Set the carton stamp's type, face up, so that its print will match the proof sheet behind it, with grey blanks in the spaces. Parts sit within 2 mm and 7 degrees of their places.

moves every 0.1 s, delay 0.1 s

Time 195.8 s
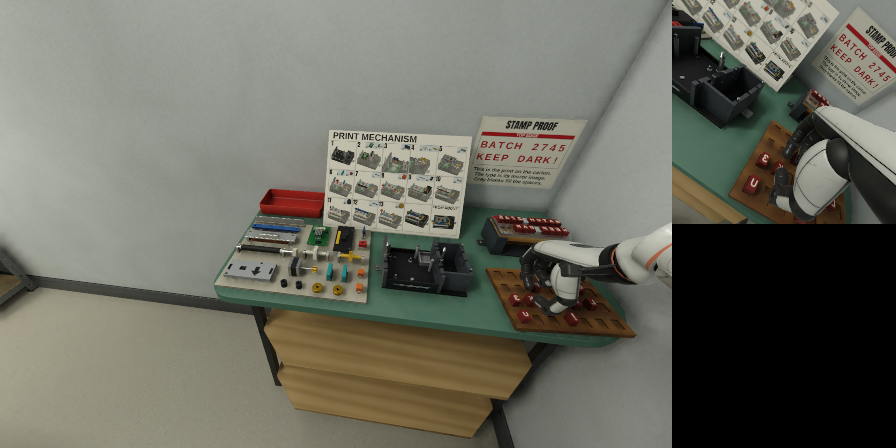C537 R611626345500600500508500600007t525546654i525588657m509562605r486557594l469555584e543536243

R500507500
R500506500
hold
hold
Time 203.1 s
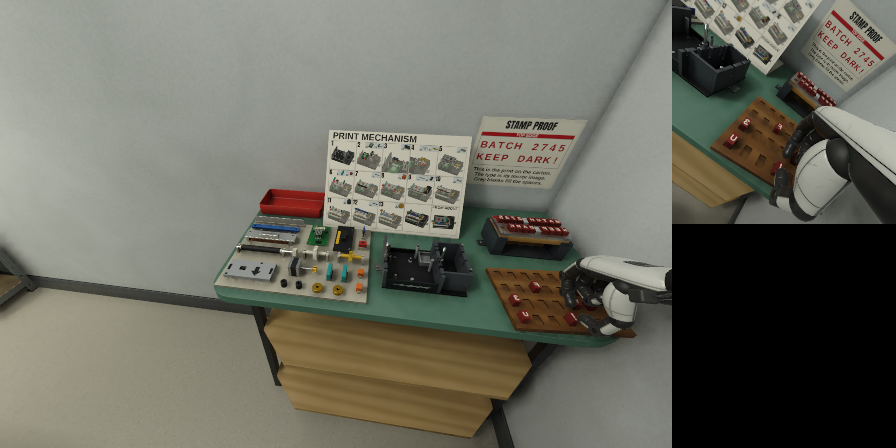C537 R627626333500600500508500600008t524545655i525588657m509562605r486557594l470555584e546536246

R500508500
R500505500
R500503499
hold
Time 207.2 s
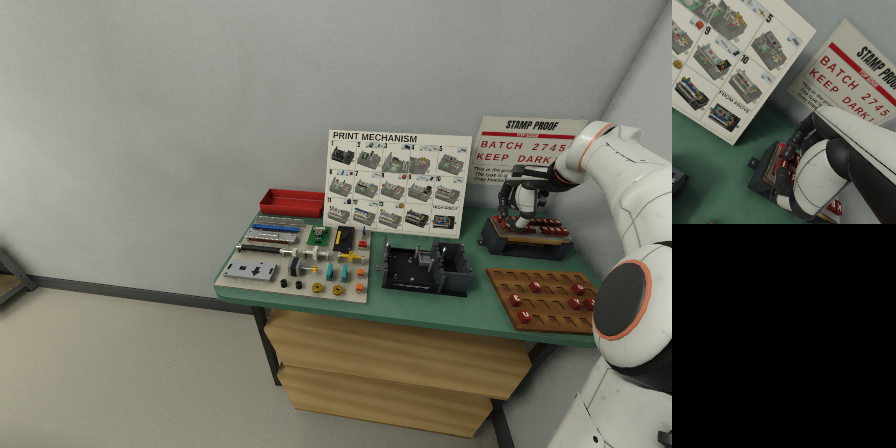C537 R617611395500600499515501599005t525548654i526584656m509564589r486561579l469560572e563543274

R500502498500501500500
R500503498
R500503499
R500504499
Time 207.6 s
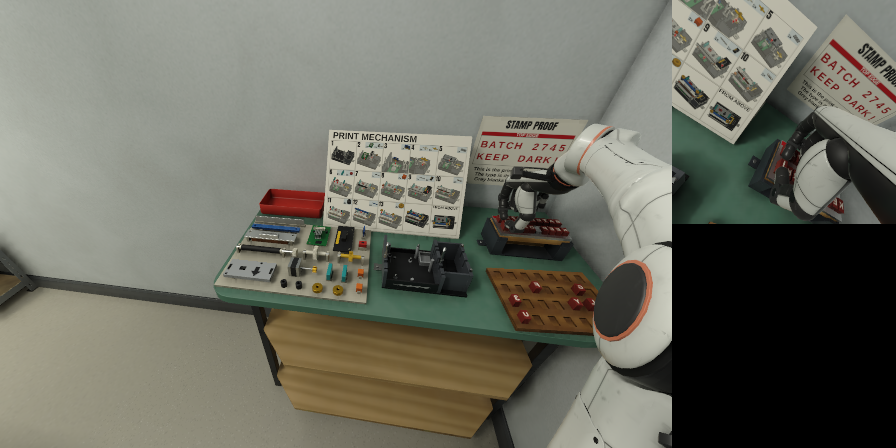C537 R617612394500600499516501599005t525548654i526584656m509564589r486561579l469560572e563543274

R500503499
R500502499
hold
hold
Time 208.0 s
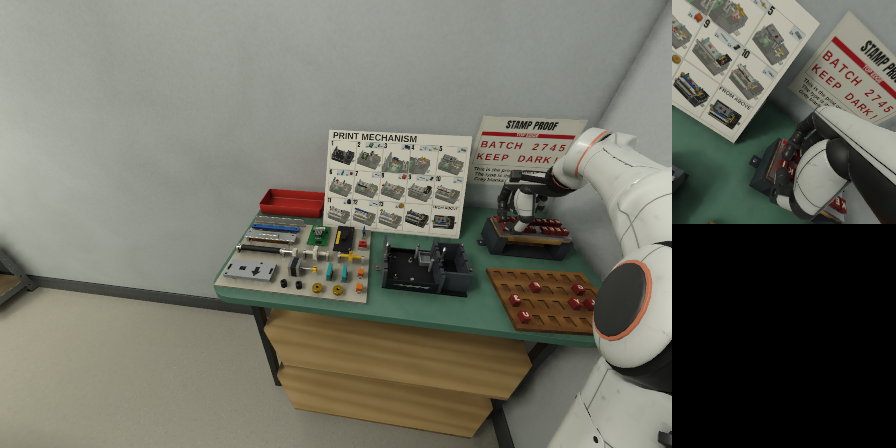C537 R617614395500600499516501599005t525548654i526584656m509564589r486561579l469560572e563543274

hold
Rt500502499i500498499
R500498499t500499500i500499500
Ri500501500
Rt500498500i500502500
Ri500504500m500499502r500499502l500499502
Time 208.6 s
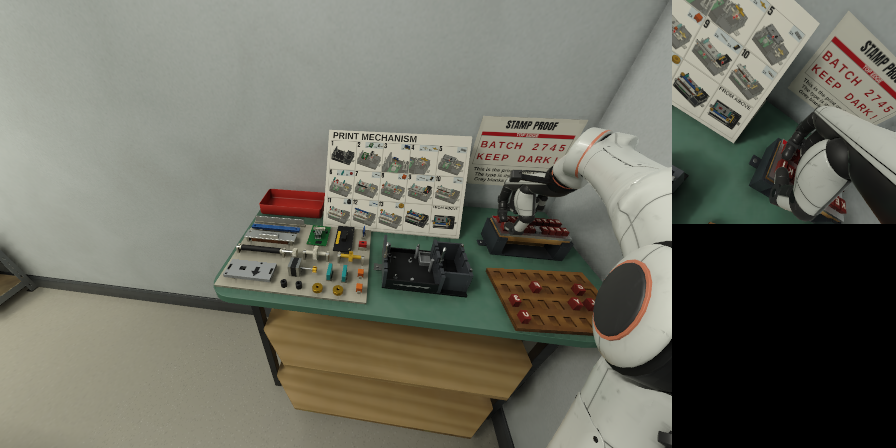C537 R617614395500600499516501599006t525547654i525584656m509564589r486561579l469560572e563543274

Rm500499508
Rm500497510r500497508l501497507
Ri499501500m500499510r500498506l501498504
R500494498m500500506
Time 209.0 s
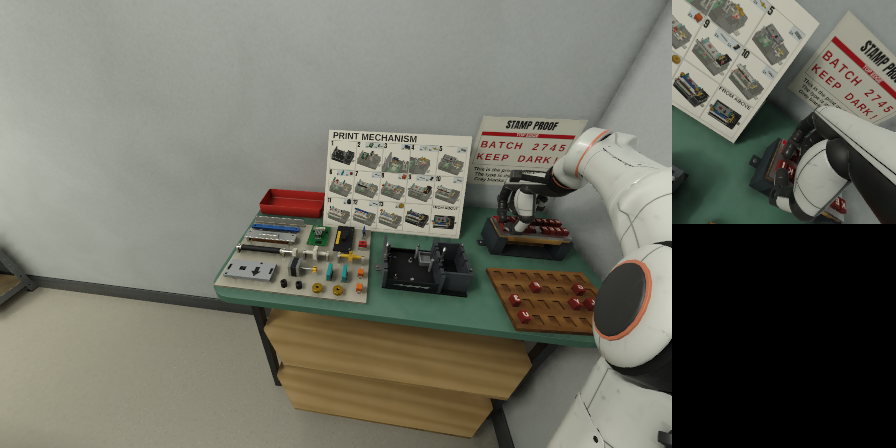C537 R617614395500600499516501599008t524545654i525588656m509561598r486558586l469557577e563543274

R500485496r500500503l500500502
R503474490501501500500m500500502r500498504
R508465481500503500500m499500502r500499504l501500502
R512463472500504500500m499500502r500500503l501500502
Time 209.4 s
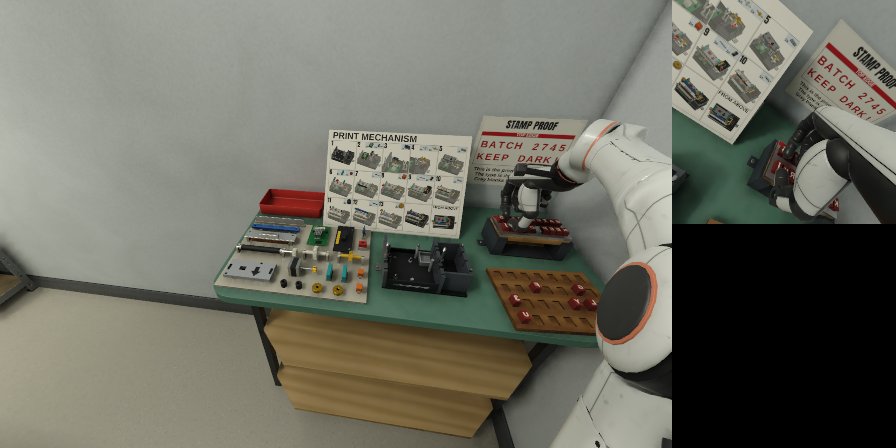C537 R618608393500600500517500599009t524545654i525589656m509562603r486557589l469556580e562542272

R515466464500504500500r500500502l501500502
R518470458500504500500r500500502l500500502
R519475455499505500500l500500502
R519479454499505500500i500499500l500500502
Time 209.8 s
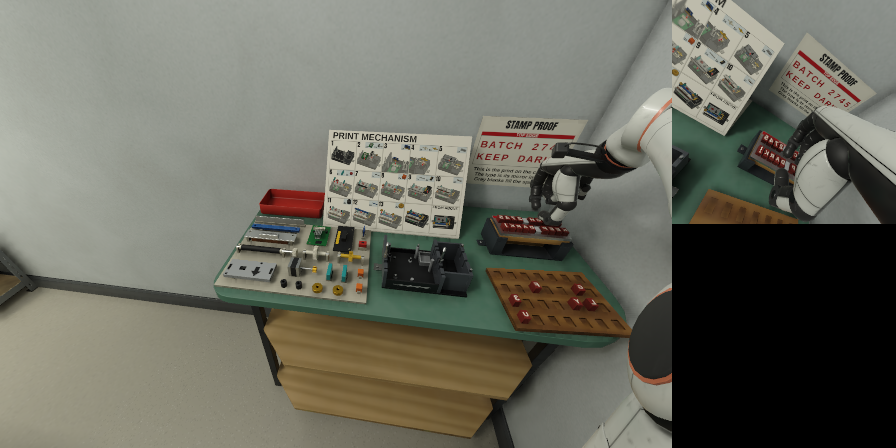C537 R625592376500600501524499597009t524545654i525589656m509561604r486557593l469556582e558538260

R519482455499505500500m500501501l501499502
R517487461499504501500
R512492472499503501500
R507496483498502500500m500500501
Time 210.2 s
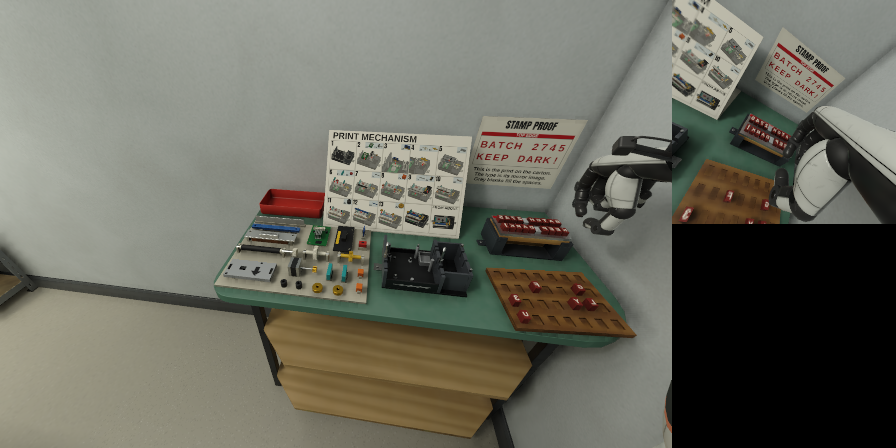C537 R632586360500600501530499595009t524545654i525589657m509562605r486557594l470555585e554537254

hold
R500500498
hold
hold
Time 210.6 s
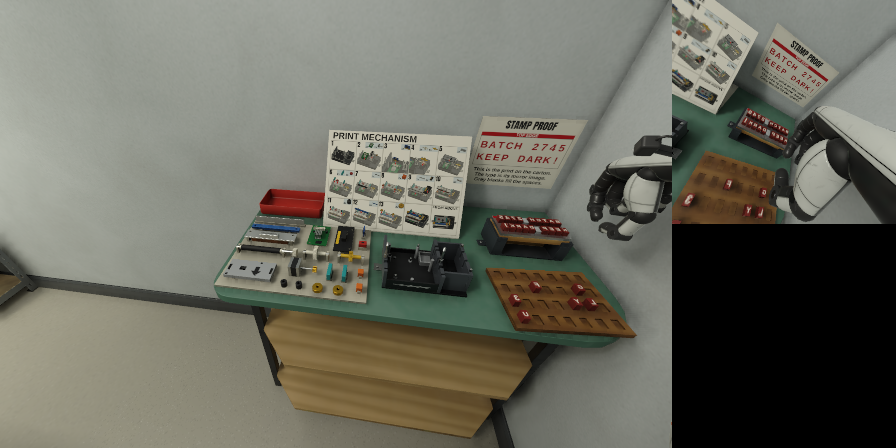C537 R633585355500600500532500595009t524545654i525589657m509562605r486557594l470555585e554537253

R500499500
hold
hold
hold
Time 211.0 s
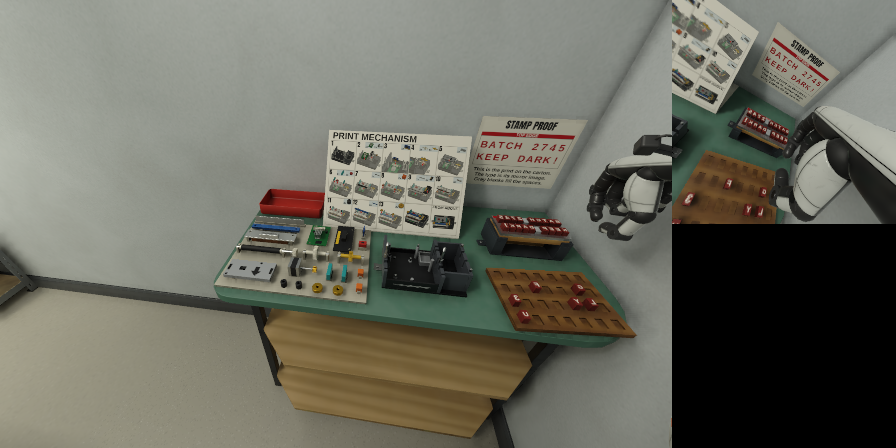C537 R633585355500600500532500595009t524545654i525589657m509561605r486557594l470555585e554537253

hold
hold
hold
hold
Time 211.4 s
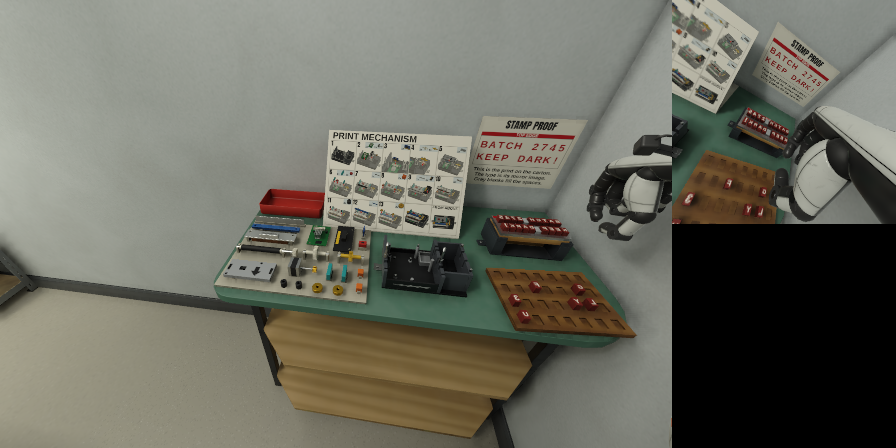C537 R633585355500600500532500595009t524545654i525589657m509561605r486557594l470555585e554537253

hold
hold
hold
hold
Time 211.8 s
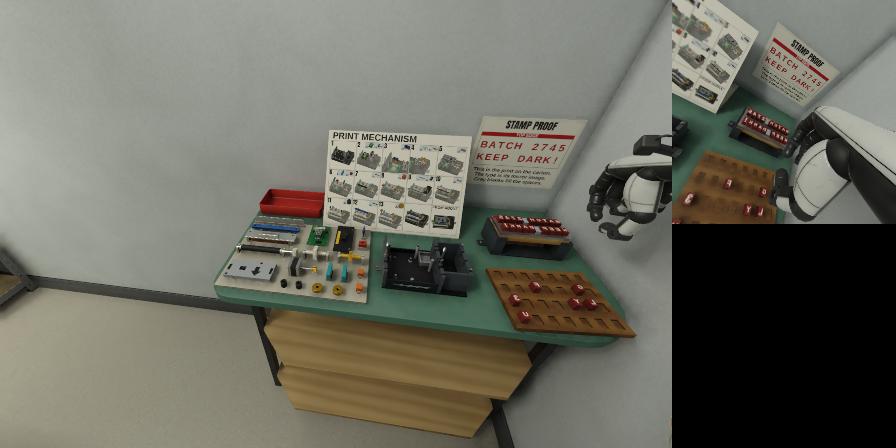C537 R633585355500600500532500595009t524545654i525589657m509561605r486557594l470555585e554537253

done
